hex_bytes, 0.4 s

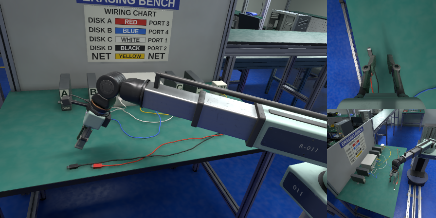R -223 487 588, -44 89 -6, -16 -1 99, 30. Base. Camera 1364, 5 50 86, 100 -10 0

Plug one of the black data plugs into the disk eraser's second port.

7E66B28F08D281865FAFF800800800
